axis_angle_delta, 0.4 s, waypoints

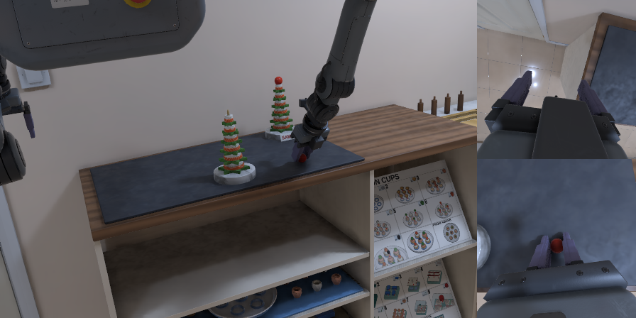R 365 -544 31, 57 5 -82, 9 -100 0, 27. L 511 227 210, 29 0 -96, 0 -100 0, 94. Base. Camera -824 73 513, 89 -31 -34, -36 -93 -10

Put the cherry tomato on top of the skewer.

right position: 0.2 7.0 13.0; rotation: 0.07 0.02 -1.00 2.2; gripper: 2.3
base: 0.0 0.0 0.0
